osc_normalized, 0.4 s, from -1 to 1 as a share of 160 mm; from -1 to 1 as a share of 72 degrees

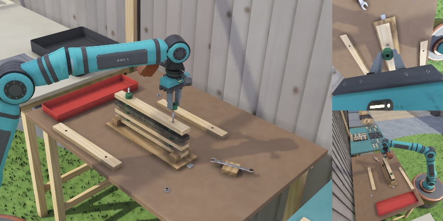R 636 -506 237, 0 0 -100, -98 22 0, 29. Camera -587 -1222 1052, 73 45 -51, 54 -84 3

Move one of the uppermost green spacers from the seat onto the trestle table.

[-0.297, -0.064, -0.164, 0.000, 0.000, 0.000, 0.64]
